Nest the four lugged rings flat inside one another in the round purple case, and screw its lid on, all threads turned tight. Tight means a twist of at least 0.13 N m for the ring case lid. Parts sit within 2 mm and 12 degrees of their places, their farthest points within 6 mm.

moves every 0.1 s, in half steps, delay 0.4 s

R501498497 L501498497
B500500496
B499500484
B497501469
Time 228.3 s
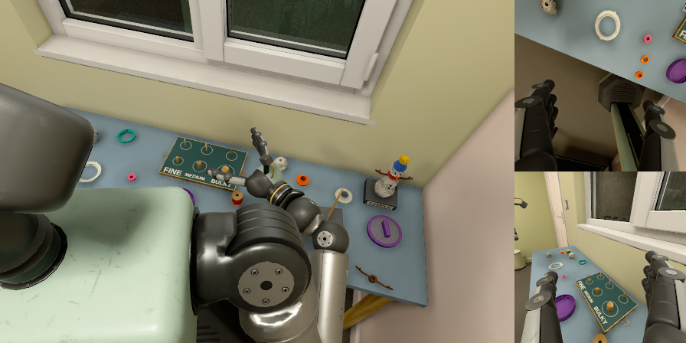C555 R493657374434508575574489566126t500425645i523574647m500574647r477574647e532672248 L372658362500600499600500504126t500576645i523426647m500426647r477426647e317563320

B496502455
L501498497 B495502444
B495502435
B494502430
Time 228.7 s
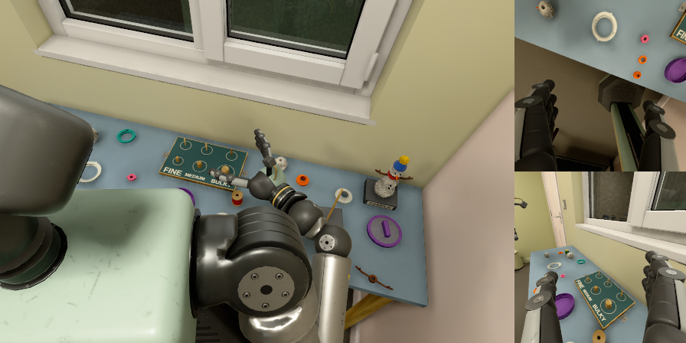C555 R496657372437508577576489564126t500425645i523574647m500574647r477574647e531672247 L375658364500600499600500501126t500576645i523426647m500426647r477426647e318563322

B494502430
B494502431
B495502437
B496501447
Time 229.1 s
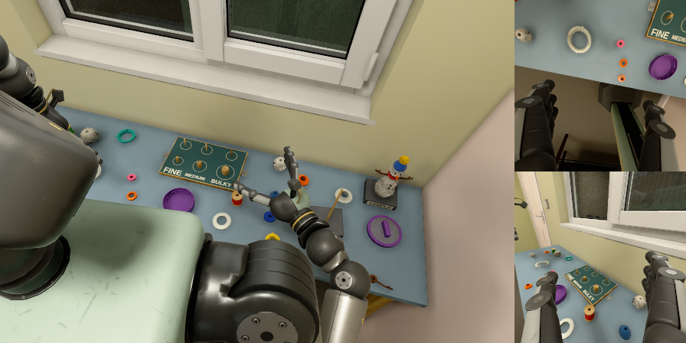C555 R513657359451508587586489549126t500425645i523574647m500574647r477574647e526672231 L392658373500600499599500484126t500576645i523426647m500426647r477426647e328563341

B497501459
B498501473
B499500488
hold
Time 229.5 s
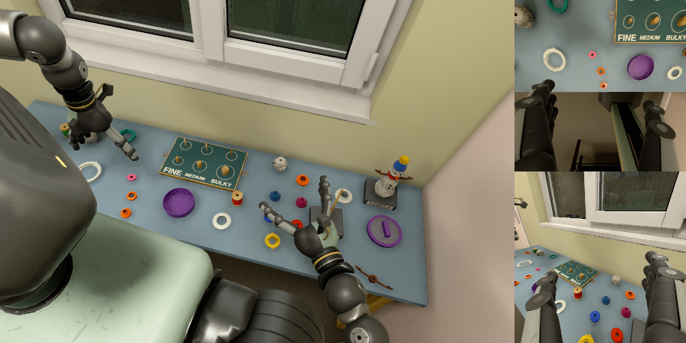C555 R529657341469508595594489531126t500425645i523574647m500574647r477574647e516672212 L414658379500600499593500464126t500576645i523426647m500426647r477426647e344563361

hold
hold
hold
Li500496498r500496498
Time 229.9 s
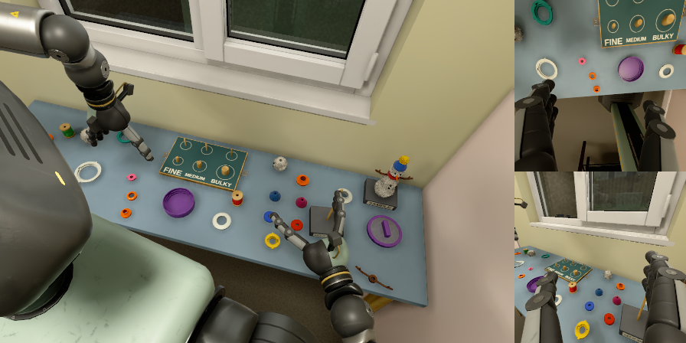C555 R534657335476508597596489525126t500425645i523574647m500574647r477574647e511672206 L421658380499600499591500458126t500576645i523426647m500426647r477426647e353563369

Li500487494r500487494
Li500480490r500480490
Li500477485r500477485
Li500483488r500483488
hold
Li500493494r500493494
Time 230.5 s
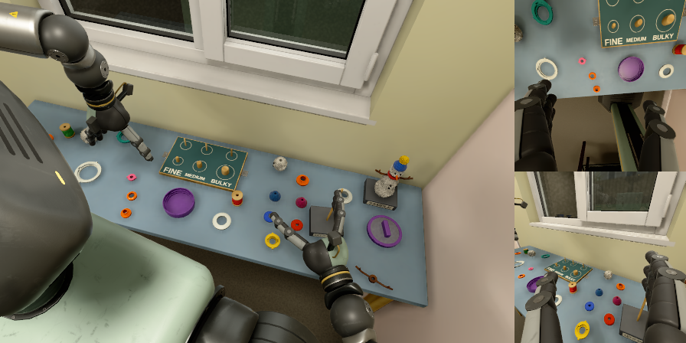C555 R534657335476508597596489525126t500425645i523574647m500574647r477574647e511672206 L421658380500600499591500458126t500576645i523419643m500426647r477419643e353563368

Li500497497r500497497
Rt500501500i500499500m500499500r500499500 Lt500498500m500502500
R503488503500498497500t500505500i500495500m500495500r500495500 L498500499500498500500t500495500m500505500
R508476509501494493500t500508500i500492500m500492500r500492500 L497504500503496500500t500492500m500508500
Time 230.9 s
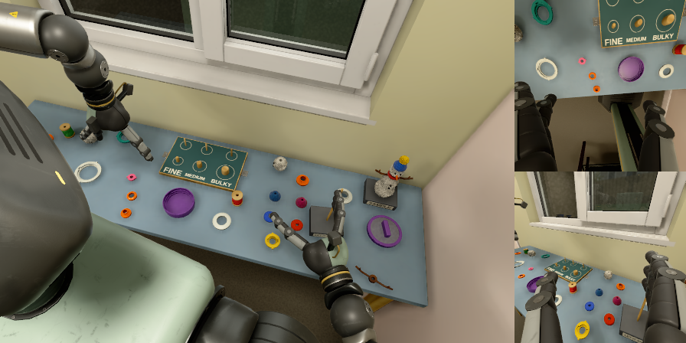C555 R534657335476508597596489525126t500425645i523574647m500574647r477574647e511672206 L421658380500600499591500458126t500576645i523399631m500426647r477399631e353563368

R513462516499488486500t500510500i500490500m500490500r500490500 L496508502506492500500t500490500m500510500
R520452520498484480500t500510500i500490500m500490500r500490500 L496510502507488498500t500489500m500510500
R526450522499482476500t500508500i500490500m500490500r500490500 L495514503507484498500t500491500m500511500
R529454522499480473500t500507499i500489499m500489499r500489499 L493516505508482499500t500493500m500511500
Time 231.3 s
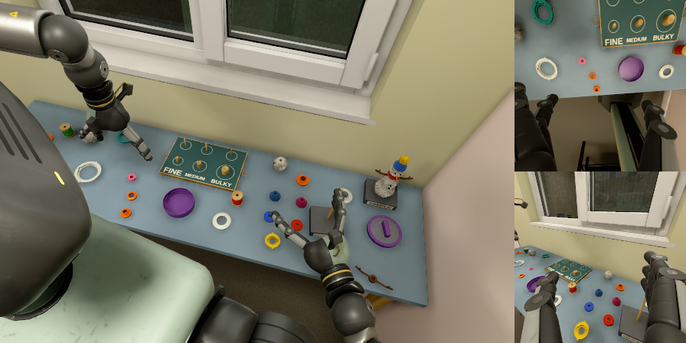C555 R534655335475508596596488526125t500428645i523570647m500570647r477570647e512672206 L421659381500600500591500459125t500572645i523398629m500430647r477398629e353563368

R527458520498476472500t500506499i500489499m500489499r500489499 L493518505510480498500t500494500m500511500
R527464518498476472500t500506500i500489500m500489500r500489500 L493518505511480496500t500494500m500511500
R528468516500478472500t500507499i500489500m500489500r500489500 L490518505510482498500t500493499m500511496
R528470513500478472500t500508499i500489500m500489500r500489500 L490518505508482496500t500493499m500511492
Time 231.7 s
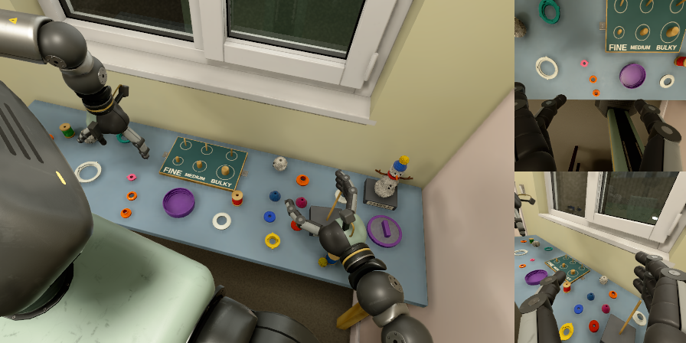C555 R539646340465514593589474538102t500438646i523558647m500558647r477558647e533670212 L420662382500600505595501468101t500561646i523398629m500442647r477398629e351565368

R528474513498478472500t500509500i500488500m500488500r500488500 L492518506508482496500t500492499m500511488
R528478513498476472500t500510500i500488500m500488500r500488500 L492518506508480496500t500492498m500510487
R528482510499476470500t500510500i500488500m500488500r500488500 L493518505507480495500t500491495m500510491
R529484509499478470500t500510500i500488500m500488500r500488500 L492518504507482495500t500490492m500510495
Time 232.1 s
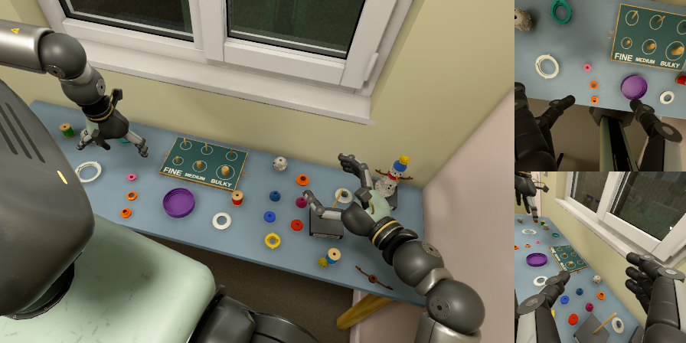C555 R546638345452525584571455554079t500446645i523543646m500543646r477543646e562657222 L418666384501599513599501484077t500553645i523398629m500459643r477398629e350569369

R528484508499478470500t500510500i500488500m500488500r500488500 L490518505507480495500t500490489m500503498e489528504
R525488508498476472500t500511500i500495500m500495500r500495500 L489520507505480494500t500490488m500503500
R525492508498476472500t500512500i500495500m500495500r500495500 L491520508505480494500t500490491m500503500
R526494506499478473500t500512500i500497500m500497500r500497500 L491518508504482495500t500492495
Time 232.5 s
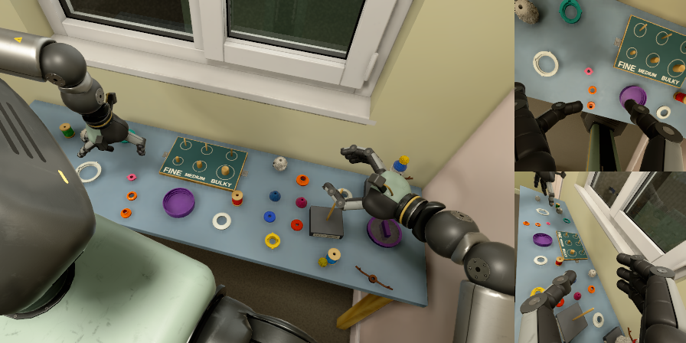C555 R552634347445536575552444564058t500455645i523531647m500531647r477531647e574644227 L417670385502598517600499497057t500545643i523398629m500470631r477398629e349571369

R527496505501478472500t500512500 L492518506502480494500t500493498
R526496504499478470500t500502500 L492518506502480494500t500504504m500502499
R524498502499478470500t500501500 L491520508501480496500t500497501m500501500
R523500504498478472500t500502500e512474560 L491520508501480496500t500497500e495526503
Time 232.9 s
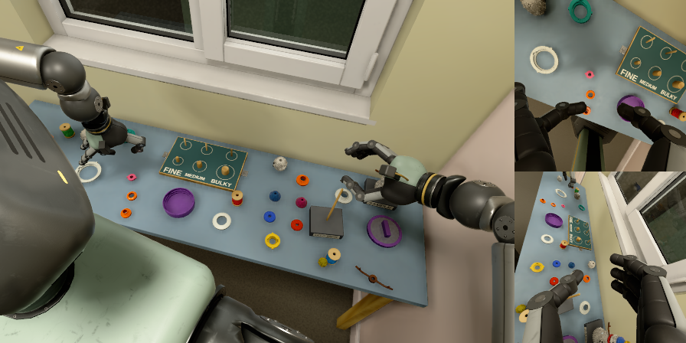C555 R558632349442549565527436572038t500467645i523523647m500523647r477523647e585625233 L416674387503598522599495512039t500532630i523398629m500475631r477398629e346576369

R523500504498478472500t500502500e511458549 L492518506498480496500e493528502
R521500502498478472500t500505499i500498500m500498500r500498500e510444535 L492518506498482496500e496518502
R521502500498480472500t500503500i500499500m500499500r500499500e508438525 L492518506498484496500e499512502
R524502499499480473500t500502500e507438522 L492516506498482496500
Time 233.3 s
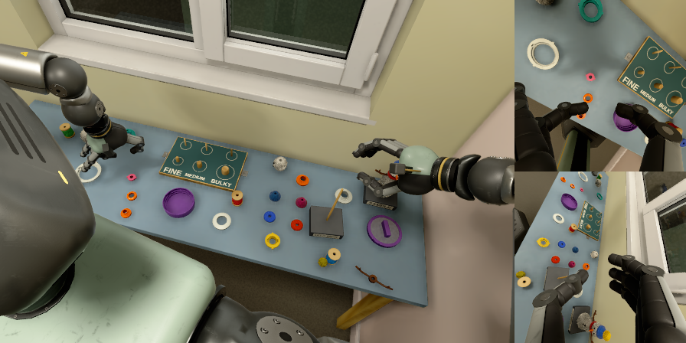C555 R564633350443561555501433575030t500473645i523521646m500521646r477521646e589616242 L414679389503597523596491527035t500529631i523398629m500477630r477398629e345579369

R524506499499478473500i500501500m500501500r500501500e502438523 L492518506495482496500e494518500
R525508498498478472500t500501500e501442524 L493520505495482496500e494524500
R527508499497478469500e498444524 L492520506495480496500
R528510498497478469500t500501500e496450523 L492518506493480496500
